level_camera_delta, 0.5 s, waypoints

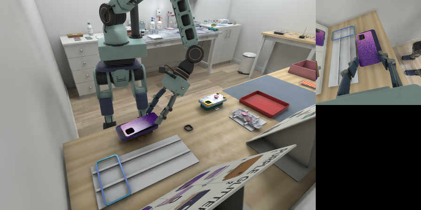R -10 411 531, -54 77 -34, -50 3 87, 72. Camera 498, 1 57 83, 100 -1 0

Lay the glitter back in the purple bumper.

R487515506500500500491
